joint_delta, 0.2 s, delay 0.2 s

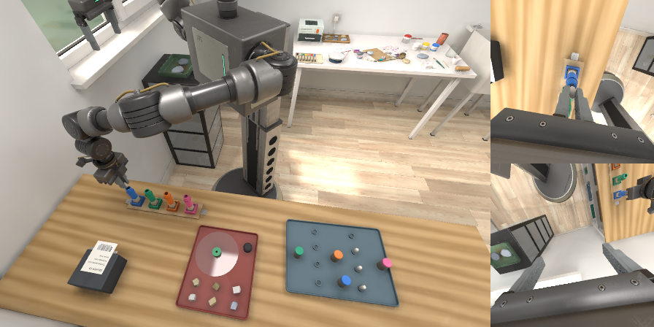R joints 158 25 -121 116 -74 54 -138, 390 -229 1351, 1 -9 -100, 79 61 -5, 110. L joints 91 -8 -115 55 -69 15 -75, 596 9 953, 0 0 -100, -77 -63 0, 11. Torso joints 826. Base. Camera 522 675 1646, -39 -50 -78, -78 63 -2

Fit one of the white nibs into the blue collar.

L485494490483510498493496 B500500500
